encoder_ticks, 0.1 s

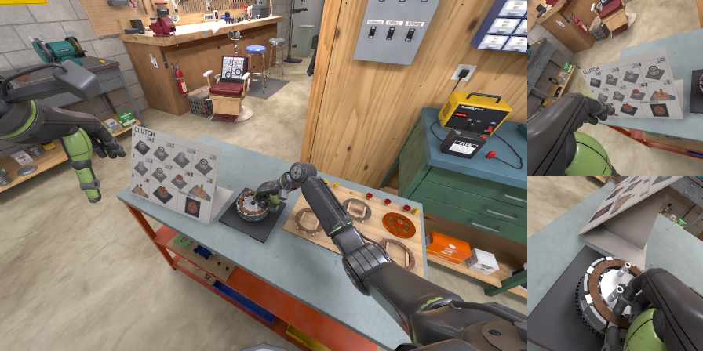R joints 35 14 -17 73 50 -78 -33, 557 -128 63, -11 11 -99, 67 75 1, 8, tips 17 29 107, 18 59 109, 6 45 63, -10 43 56, -22 42 51. L joints 103 53 -66 122 81 -101 65, 424 193 426, 0 0 -100, -100 0 0, 96, tips 15 12 123, 21 -106 124, 4 -106 125, -13 -107 122, -28 -104 102. Torso joints 462. Base. Camera 105 -18 657, 72 -17 -67, -22 -97 0
2452,2210,1852,2883,2619,1163,1677,8,17,29,107,18,59,109,6,45,63,-10,43,56,-22,42,51,3222,2649,1301,3434,2965,895,2790,96,15,12,123,21,-106,124,4,-106,125,-13,-107,122,-28,-104,102,462,0,0,2048

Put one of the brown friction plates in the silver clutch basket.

2452,2210,1852,2883,2619,1163,1677,6,17,29,108,18,58,109,6,45,63,-11,42,56,-21,41,52,3222,2649,1301,3434,2965,895,2790,96,15,12,123,21,-106,124,4,-106,125,-13,-107,122,-28,-104,102,462,0,0,2048
